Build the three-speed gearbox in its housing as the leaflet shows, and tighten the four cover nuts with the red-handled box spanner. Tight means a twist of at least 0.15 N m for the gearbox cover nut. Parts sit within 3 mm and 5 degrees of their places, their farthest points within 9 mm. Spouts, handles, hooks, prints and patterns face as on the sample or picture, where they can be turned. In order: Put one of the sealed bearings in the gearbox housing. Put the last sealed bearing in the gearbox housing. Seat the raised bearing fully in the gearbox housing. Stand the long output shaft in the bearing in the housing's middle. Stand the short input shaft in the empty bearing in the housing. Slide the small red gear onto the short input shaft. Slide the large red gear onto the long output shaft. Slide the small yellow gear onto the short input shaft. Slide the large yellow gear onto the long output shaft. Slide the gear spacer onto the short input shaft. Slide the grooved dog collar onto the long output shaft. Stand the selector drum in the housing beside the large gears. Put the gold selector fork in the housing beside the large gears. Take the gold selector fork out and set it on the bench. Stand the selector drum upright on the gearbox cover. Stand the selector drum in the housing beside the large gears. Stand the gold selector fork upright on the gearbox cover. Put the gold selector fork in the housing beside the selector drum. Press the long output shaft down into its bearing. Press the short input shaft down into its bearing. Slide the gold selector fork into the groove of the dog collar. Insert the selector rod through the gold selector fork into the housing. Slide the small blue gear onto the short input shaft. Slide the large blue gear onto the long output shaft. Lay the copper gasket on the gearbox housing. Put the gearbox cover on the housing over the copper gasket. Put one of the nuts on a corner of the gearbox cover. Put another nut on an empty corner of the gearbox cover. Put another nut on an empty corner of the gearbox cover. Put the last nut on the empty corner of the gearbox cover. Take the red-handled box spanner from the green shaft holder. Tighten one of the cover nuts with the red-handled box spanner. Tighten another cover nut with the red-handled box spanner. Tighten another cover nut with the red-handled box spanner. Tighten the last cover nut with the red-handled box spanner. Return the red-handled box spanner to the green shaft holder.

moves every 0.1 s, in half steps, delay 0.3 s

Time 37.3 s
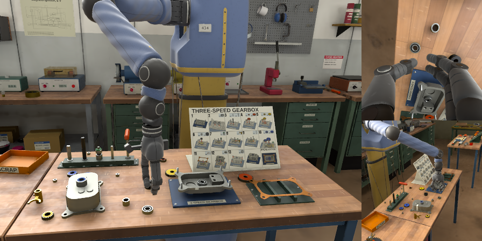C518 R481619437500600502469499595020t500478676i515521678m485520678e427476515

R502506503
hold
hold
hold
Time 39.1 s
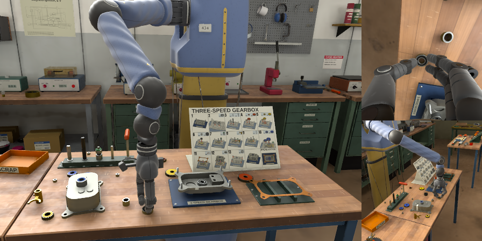C518 R479630432500600500471500596020t500478676i515521678m485520678e433485513

Rt500503499i500498499m500497499
Rt500504499i500497499m500496499
Rt500504499i500496499
Rt500504499m500496499
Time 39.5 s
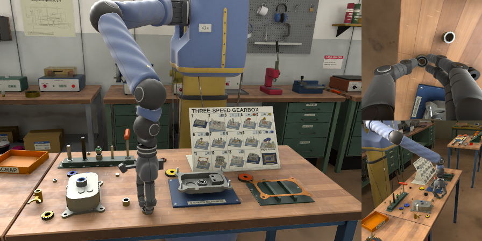C518 R479631432500600500471500596020t500478676i515521678m485521678e433486513

Rt500504499i500496499m500496499
Rt500504499m500496499
R499498503t500504499i500496499m500496499
hold
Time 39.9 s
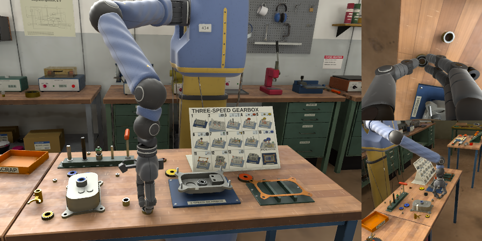C518 R479631432500600500471500596013t500482675i515518677m485518677e433486513

Rt500505498i500496498m500495498
Ri500495498
hold
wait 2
Rt500501500i500498500m500499500
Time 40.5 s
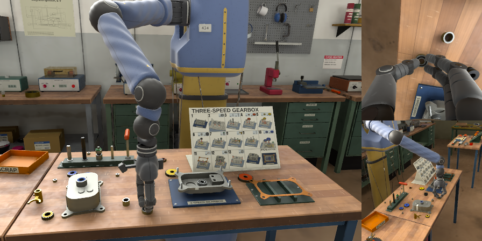C518 R479631432500600500471500596011t500483675i515518677m485517677e433486514

Rt500496502i500502501m500502501
Rt500495502i500503501m500504501
Rt500494502i500503501
Rt500494502
R502494503500500500500t500494502m500501500
R502482503
R501466502500498500500t500496501
R502446503500494500500t500501500
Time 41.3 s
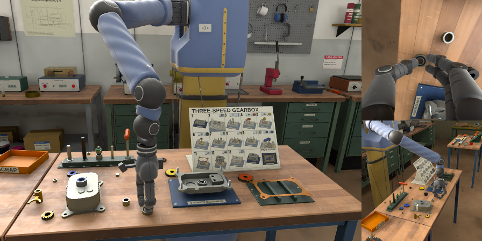C518 R479630432500600500471500596018t500480676i515520678m485520678e433486514

R503452505500494500500
R504480502
R504502502t500502499
R503504501
